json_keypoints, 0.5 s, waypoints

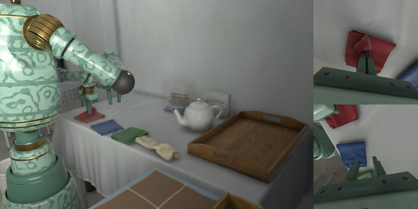R 393 -132 121, -1 1 -100, 100 -9 -1, 40. L 351 61 34, 0 15 -99, 4 -99 -15, 3. Base. Camera -334 -1142 495, 68 66 -31, 69 -72 -5
{"right": {"points": [393.7, -133.2, 241.4, 363.1, -129.3, 121.7, 422.6, -134.8, 121.2]}, "left": {"points": [350.7, 42.7, 152.7, 351.4, 49.7, 32.4, 350.6, 72.4, 35.9]}, "base": [0.0, 0.0, 0.000]}

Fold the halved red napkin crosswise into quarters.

{"right": {"points": [393.7, -133.1, 241.4, 363.1, -129.2, 121.7, 422.6, -134.7, 121.2]}, "left": {"points": [351.2, 51.7, 157.3, 353.1, 34.3, 35.4, 351.0, 89.1, 40.0]}, "base": [0.0, 0.1, 0.000]}
